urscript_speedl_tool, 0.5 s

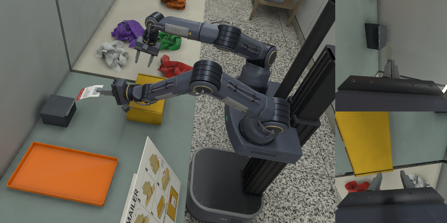R -31 779 1032, -19 98 2, -97 -19 12, 52. L -201 796 825, -96 22 19, -22 -98 4, 0. Base. Camera 958, 8 73 68, 99 -11 0

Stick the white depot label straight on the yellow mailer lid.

speedl(in_tool([-0.008, 0.028, -0.002, -0.02, 0.01, 0.00]), a=5) # right
rq_move(135) # right
speedl(in_tool([-0.135, -0.023, -0.191, -0.02, 0.07, -0.02]), a=5) # left
rq_move(255) # left
set_base([0.000, 0.000, 0.000])
